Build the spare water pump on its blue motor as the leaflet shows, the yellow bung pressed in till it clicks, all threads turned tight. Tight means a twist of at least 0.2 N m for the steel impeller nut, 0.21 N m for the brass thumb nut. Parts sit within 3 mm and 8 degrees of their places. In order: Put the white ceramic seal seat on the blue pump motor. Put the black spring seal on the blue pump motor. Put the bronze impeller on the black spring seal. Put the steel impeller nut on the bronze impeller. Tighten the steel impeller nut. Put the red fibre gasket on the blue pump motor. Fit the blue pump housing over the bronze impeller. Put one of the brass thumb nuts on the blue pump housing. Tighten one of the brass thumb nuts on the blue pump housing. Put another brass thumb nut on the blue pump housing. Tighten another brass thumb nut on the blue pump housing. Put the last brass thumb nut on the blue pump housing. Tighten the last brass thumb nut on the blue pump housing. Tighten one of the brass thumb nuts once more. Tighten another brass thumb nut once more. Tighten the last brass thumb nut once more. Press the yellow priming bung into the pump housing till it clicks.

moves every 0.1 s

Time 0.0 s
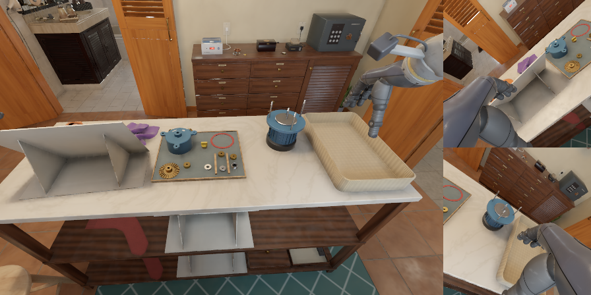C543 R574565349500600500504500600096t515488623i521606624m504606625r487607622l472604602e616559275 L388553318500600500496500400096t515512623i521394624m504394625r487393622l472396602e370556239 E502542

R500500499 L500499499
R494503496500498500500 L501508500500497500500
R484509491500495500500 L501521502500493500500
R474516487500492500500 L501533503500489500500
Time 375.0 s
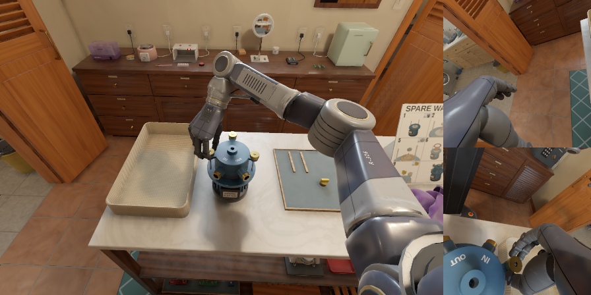C545 R488609357500600500445500417021t515528624i524563625m506565625r490540565l479539558e556567332 L373584296500600500554500416096t515512623i521394624m504394625r487393622l472396602e375571210 E488545

R501502502500505500500t501509498i499496499m500495499r500500497l501501497
R501502502500524500500r500500497e526497496
R501502502500542500500r500500497l500500498
R501502502500550500500t500509498i499495499r500500497l500500498e549498486
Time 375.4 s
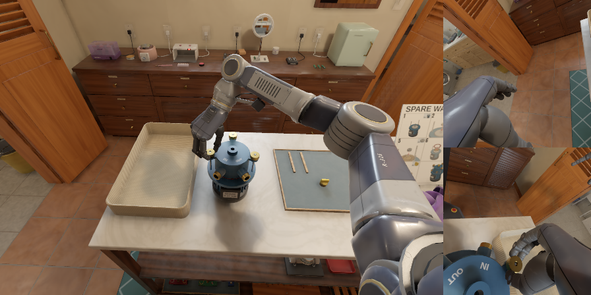C545 R488610357501600500420501440021t515528624i524563625m507564625r490540561l479540555e567568330 L373585296500600500554500416096t515512623i521394624m504394625r487393622l472396602e375572209 E488545

R501502503499552501500t501511498m500495498l500500498
R501502503500551501500t501512497i499494498m499494497r500501497l500501498e538482485
R501502502500549501500i499493498l500501498e528462486
R501502502500544501500
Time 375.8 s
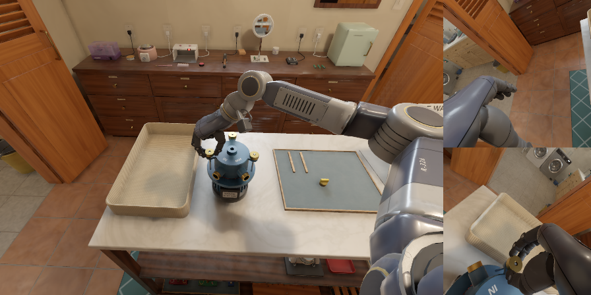C545 R487610357500600500401500512020t515529624i524563625m506564625r490541558l478540552e584561324 L373584297500600500554500416096t515512623i521394624m504394625r487393622l472396602e375571210 E488545

R501502502500539501500m500494498r500501499l500501499
R501502503500536500500e492449495
R502502502500535500500e485459499
R502502502500535500500r499501499e485483504
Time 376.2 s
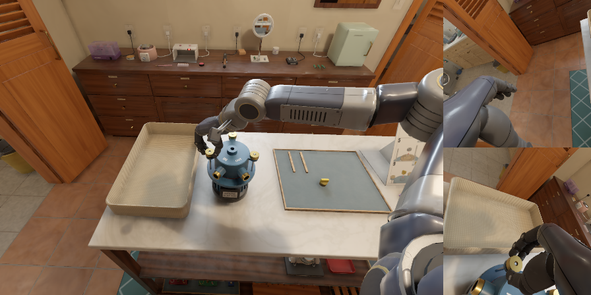C545 R488610357500600500422500563020t515529624i524563625m506564625r490542557l478541551e584546321 L373584297500600500554500416096t515512623i521394624m504394625r487393622l472396602e375571210 E488545

R502502502499537500500e480493509
R502502502499541500500
R502502502500546500500
R502502502500549500500e448485514
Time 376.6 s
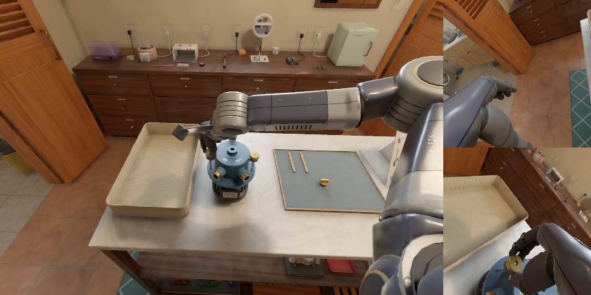C545 R488610357500600500472500596020t515529624i524563625m506564625r490542556l478542551e575544325 L373585297500600500554500416096t515512623i521394624m504394625r487393622l472396602e375572210 E488545

R501502502500551500500
R501502502500552500500e440495511
R502502502499550500500t501509498i498494498m500495498
R502502501499532499500t501503499i499498499m500498499
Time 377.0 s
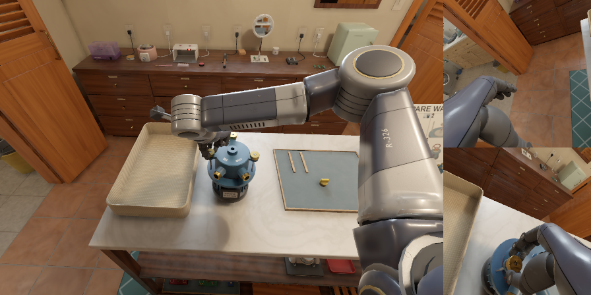C545 R488610357499600500547500588020t515529624i524563625m506564625r490542556l478542551e554543330 L373585297500600500554501416096t515512623i521394624m504394625r487393622l472396602e375571210 E488545

R502502501499512499500t500499500i500501500m500501500e479496500
R502502501t500498500i500502500m500502500
R501502501500500500500t500498500i500503500m500504500
Rt500497500i500504500m500504500
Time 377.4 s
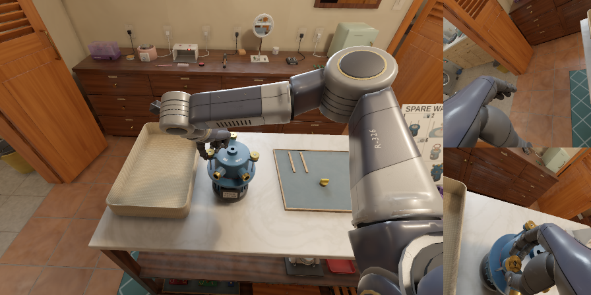C545 R488610357500600500556500583025t515526624i524566625m506566625r490542556l478542551e551543330 L373584296500600500554501416096t515512623i521394624m504394625r487393622l472396602e375571210 E488545

Rm500503500
Rt500499500i500503500m500502500r500498503l500499503
R501502501500497500500r500498506
R501502501500480500500r500500505l501497504
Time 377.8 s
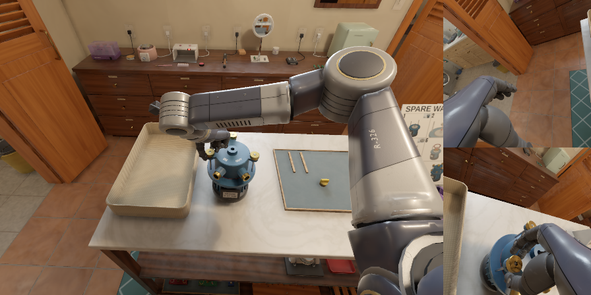C545 R488610357500600500555500584031t515524624i524570625m506570625r490540559l478541554e551543330 L373585297500600500554500416096t515512623i521394624m504394625r487393622l472396602e375572209 E488545

R501501502500460501500r500500503l501498503e529491494
R502501502500451501500t500499500r500500502l501499503
R503502501500449500500r500500502e542497489
R501502501500449500500r500500502l500500502
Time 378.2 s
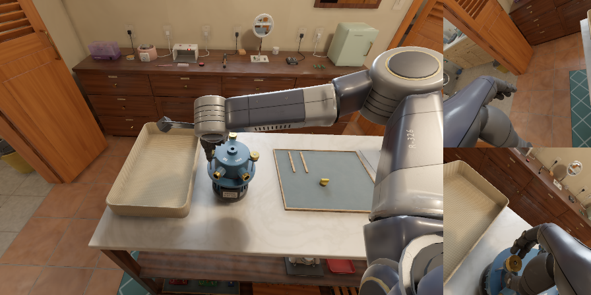C545 R488610357500600500490500600032t515524624i524570625m506570625r490541563l479539557e569542327 L373584297500600500554501416096t515512623i521394624m504394625r487393622l472396602e375571210 E488545

R500502502499450501500r500500502e535502487
R500502502499455501500r500500502l500500502e527500488
R501501502500461501500
R500501502500463501500
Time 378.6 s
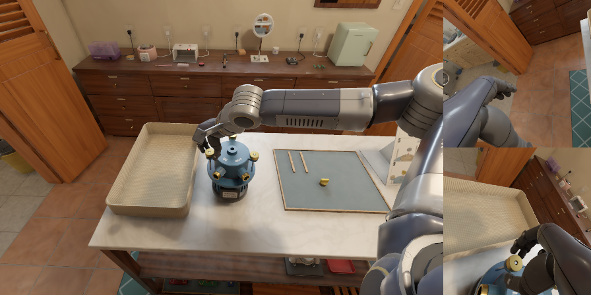C545 R488610357501600500430501571032t515523624i524570625m506570625r490541566l478539559e583547322 L373584297500600500554500416096t515512623i521394624m504394625r487393622l472396602e375572210 E488545

R501501503500463501500
R502502502500463501500e499521504
R502502502500462500500
R500502502500458500500e482524511
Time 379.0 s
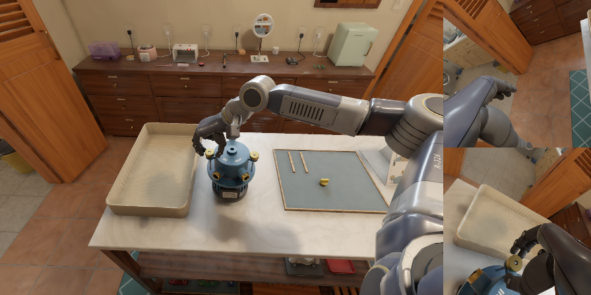C545 R488610357500600500403500523032t515523624i524570625m506570625r490541566l478539560e585560323 L373584297500600500554501416096t515512623i521394624m504394625r487393622l472396602e375572210 E488545

R500502502500454500500e474517514
R501502503500451500500
R501502503501449500500e454503518
R501502502501448500500
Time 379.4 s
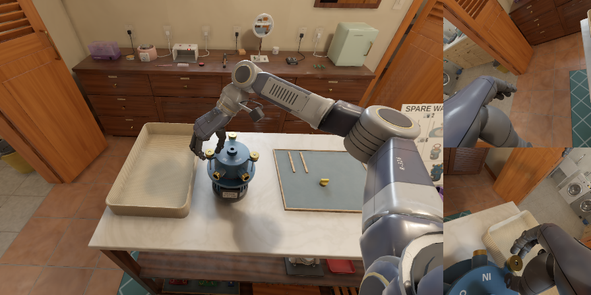C545 R488610357499600500412499452032t515523624i524570625m506570625r490541566l478539560e571568329 L373585296500600500554500416096t515512623i521394624m504394625r487393622l472396602e375572209 E488545

R501501502500450500500e445489513
R500501502500468499500
R500501502501488499500
R502502502
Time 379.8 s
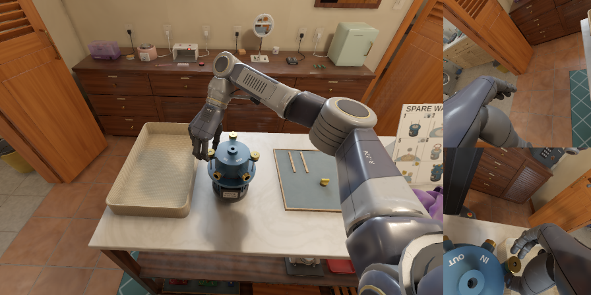C545 R488610357499600500445499417032t515523624i524570625m506570625r490541566l478539560e557566332 L373584296500600500554500416096t515512623i521394624m504394625r487393622l472396602e376571209 E488545

Rt500503500i500497500m500497500
Rt500504500i500495500m500495500
Rt500504500i500495500
Rt500504500i500495500m500495500
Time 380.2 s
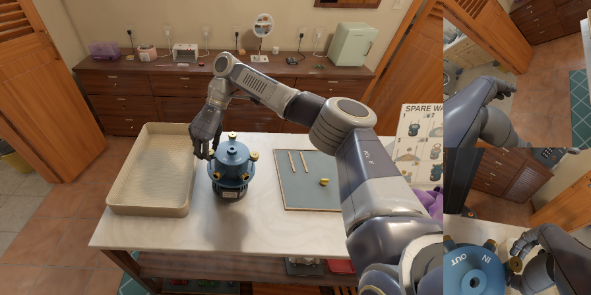C545 R488610357499600500445500417025t515526624i524566625m506566625r490541566l478539560e556566332 L373584296500600500554501416096t515512623i521394624m504394625r487393622l472396602e375571209 E488545

Rt500499500i500495500m500495500
Ri500497500m501500500
Rt500505499m500499499
Rt501511498i499497499m500497498r500500497l501501498
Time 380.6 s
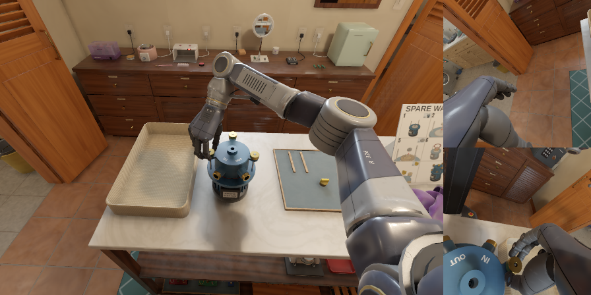C545 R488610357500600500445500417023t515526624i524563626m506564625r490541566l478539560e556566332 L373584296500600500554500416096t515512623i521394624m504394625r487393622l472396602e375571210 E488545

R501502503500503500500t501513497i499496498m500495498
R501502503500520500500t501509498i499497499m500496499r500500497l501501497
R501502502500540500500t501509498i499495498m500495498r500500497e542499492
R501502502500549500500t501510498i499494498l501500498
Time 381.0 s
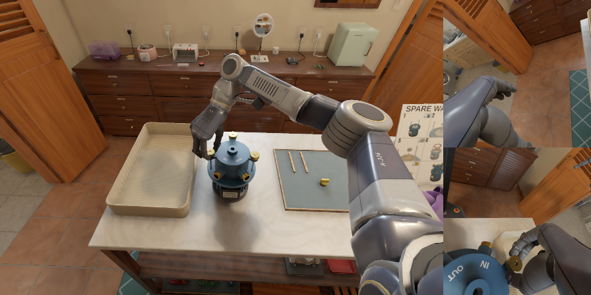C545 R488610357500600501422501437021t515528624i524564625m506564625r490541562l479540556e566567330 L373584296500600500554500416096t515512623i521394624m504394625r487393622l472396602e375571209 E488545

R501502502499552501500t501511497i498493498m500494498r500500497l500500498e545493485
R501502502499552501500t501512497m500493498l500500498
R501502502500550501500r500501497l500500498e530467485
R501502502500544501500i499492498l500501498e517452488
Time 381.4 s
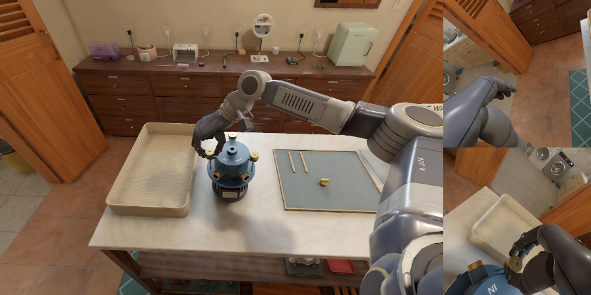C545 R488610357500600500400500509020t515529624i524564625m507564625r490541559l479540554e584562324 L373584296500600500554500416096t515512623i521394624m504394625r487393622l472396602e375572210 E488545

R501502502500538501500t502512497r500501497l500501498
R501502502500536500500
R502502502500534500500e488460497
R502502502500533500500r500501499l500501499e487481502
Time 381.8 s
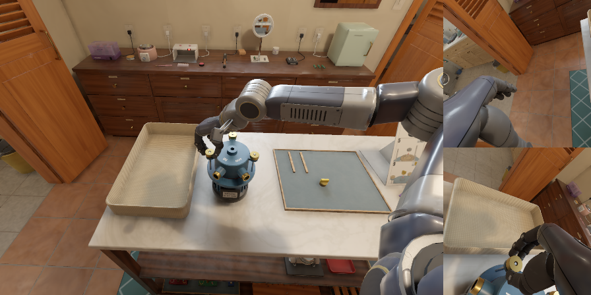C545 R488610357500600500420500560020t515529624i524563625m507564625r490542557l478541552e584545321 L373585297500600500554500416096t515512623i521394624m504394625r487393622l472396602e375572210 E488545

R501502502500534500500e486499508
R501502502499539500500e476506514
R502502502499546500500
R501502502500550500500
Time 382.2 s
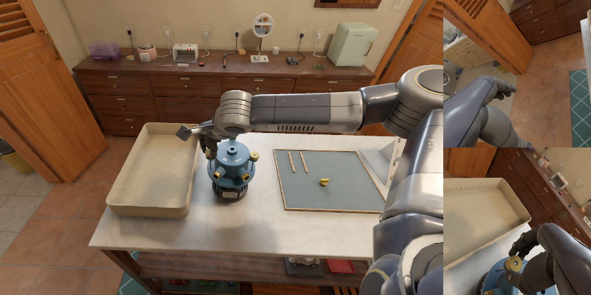C545 R488610357499600499467500594020t515529624i525563625m507564625r490543556l478542551e577547325 L373584297500600500554501416096t515512623i521394624m504394625r487393622l472396602e375572210 E488545

R501502502500552499500e443488515
R501502501500552499500
R501502501499552500500i498493498e440493508
R501502501499538500500t501506499i499497499m500497499
